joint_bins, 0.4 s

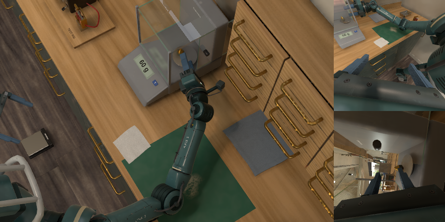R joints 54 42 -18 62 -85 43 19, 717 -389 1062, 89 43 -11, 8 -39 -92, 48. L joints 67 33 -26 124 -76 89 -9, 342 48 1147, 5 -81 -59, -99 2 -12, 110. Torso joints 339. Camera -175 -531 2667, 39 9 -91, 23 -97 0

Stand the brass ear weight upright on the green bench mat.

128 125 133 120 137 139 55 91 128 128 128 128 128 128 128 255 128
